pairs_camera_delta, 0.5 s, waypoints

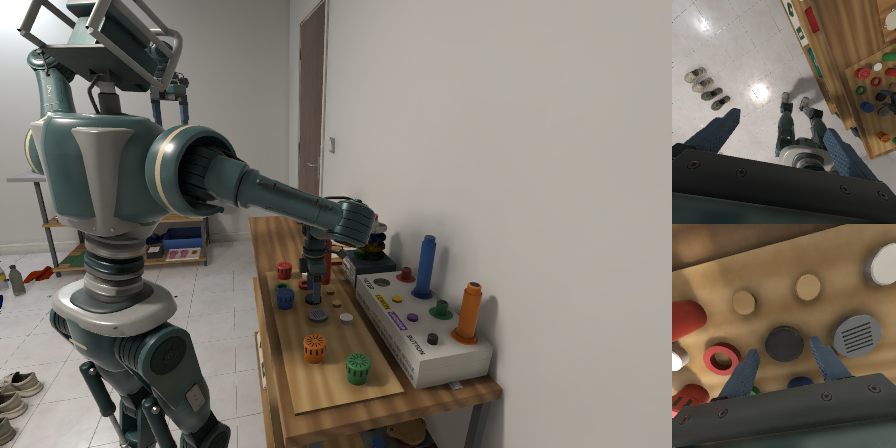R -70 211 1059, -5 94 33, 29 33 -90, 67. L -528 -318 1098, -5 95 32, 90 18 -41, 110. Base. Camera 583, 5 -95 -32

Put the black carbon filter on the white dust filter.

R: position x=+0 y=+11 z=+3 rotation rx=-0.1 ry=+0.2 rz=+0.0 | L: position x=+0 y=+0 z=+0 | base forward=+0 left=+0 turn_left=+0.0
